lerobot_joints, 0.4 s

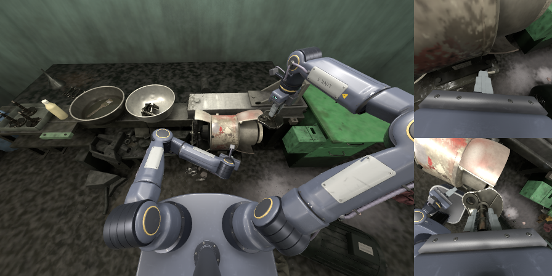R joints 39 28 55 83 138 -87 -14, 481 -300 404, 0 0 -100, 54 -84 1, 24. L joints 6 103 55 110 29 -83 93, 406 -143 102, 60 -28 -75, -42 -91 0, 0. Torso joints 412. Base. Head 0 56. Camera 45 -2 849, 56 0 -83, 0 -100 0
{"right_j1.pos": 38.8, "right_j2.pos": 27.5, "right_j3.pos": 54.8, "right_j4.pos": 83.2, "right_j5.pos": 137.9, "right_j6.pos": -86.7, "right_j7.pos": -14.0, "right_grip.pos": 22, "left_j1.pos": 5.9, "left_j2.pos": 103.4, "left_j3.pos": 55.1, "left_j4.pos": 110.1, "left_j5.pos": 29.0, "left_j6.pos": -82.5, "left_j7.pos": 93.4, "left_grip.pos": 0, "t1.pos": 412.4, "forward.pos": 0.0, "left.pos": 0.0, "turn_left.pos": 0.0, "pan.pos": 0.0, "tilt.pos": 56.0}

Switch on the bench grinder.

{"right_j1.pos": 38.6, "right_j2.pos": 27.3, "right_j3.pos": 54.9, "right_j4.pos": 82.8, "right_j5.pos": 137.9, "right_j6.pos": -87.2, "right_j7.pos": -14.1, "right_grip.pos": 0, "left_j1.pos": -1.7, "left_j2.pos": 104.4, "left_j3.pos": 49.6, "left_j4.pos": 96.3, "left_j5.pos": 29.9, "left_j6.pos": -71.9, "left_j7.pos": 97.0, "left_grip.pos": 0, "t1.pos": 412.2, "forward.pos": -0.1, "left.pos": -0.2, "turn_left.pos": 0.0, "pan.pos": 0.1, "tilt.pos": 55.9}
